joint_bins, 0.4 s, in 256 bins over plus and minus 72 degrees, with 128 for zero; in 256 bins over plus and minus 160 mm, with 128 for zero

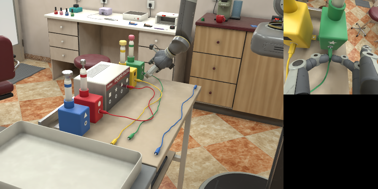R joints 1 63 -7 112 4 -41 100, 675 -79 47, 64 -7 -76, 5 -99 13, 6, tips 0 -17 158, 30 103 174, 0 12 160, -30 95 176. Torso joints 915. Camera 77 1376 651, 36 -83 -42, -91 -42 5

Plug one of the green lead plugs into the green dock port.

128 128 128 126 127 130 128 0 128 134 123 128 128 128 128 118 119 128 128 128 128
